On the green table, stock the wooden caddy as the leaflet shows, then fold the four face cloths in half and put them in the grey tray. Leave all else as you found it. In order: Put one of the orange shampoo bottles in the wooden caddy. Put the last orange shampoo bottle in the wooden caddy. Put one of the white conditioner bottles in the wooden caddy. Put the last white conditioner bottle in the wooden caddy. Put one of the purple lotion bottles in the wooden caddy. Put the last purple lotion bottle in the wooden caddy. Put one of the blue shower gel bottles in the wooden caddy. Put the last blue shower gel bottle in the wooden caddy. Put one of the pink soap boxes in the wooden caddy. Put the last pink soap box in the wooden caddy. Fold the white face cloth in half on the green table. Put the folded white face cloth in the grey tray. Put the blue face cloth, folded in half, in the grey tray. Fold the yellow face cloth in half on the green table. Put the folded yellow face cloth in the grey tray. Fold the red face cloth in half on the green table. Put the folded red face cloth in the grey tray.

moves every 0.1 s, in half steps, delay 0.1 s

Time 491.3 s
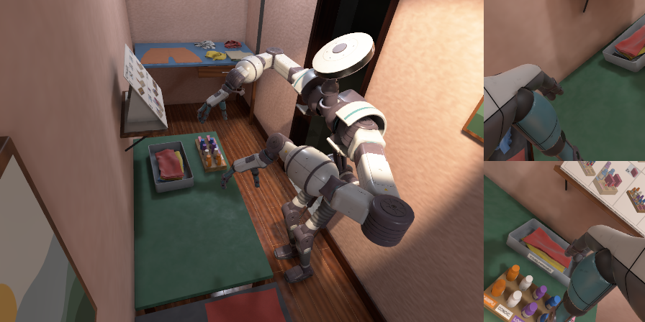C538 R478708606493600497410492456119t522487652i530628654m505630654e567655718 L516708474492600499599508511119t522514652i530370654m506370655e618654385

done
